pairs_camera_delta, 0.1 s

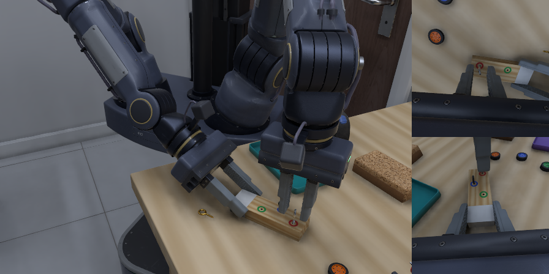R 66 104 626, 71 68 -16, -56 42 -71, 39. L 131 103 561, -1 85 52, -86 -27 43, 22. Camera 432, 0 -85 -52

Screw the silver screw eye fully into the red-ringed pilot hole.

R: position x=+0 y=+0 z=+0 rotation rx=+0.0 ry=+0.0 rz=+0.0 grip=-39 | L: position x=+0 y=+4 z=+2 rotation rx=+0.1 ry=-11.1 rz=-6.7 grip=-8
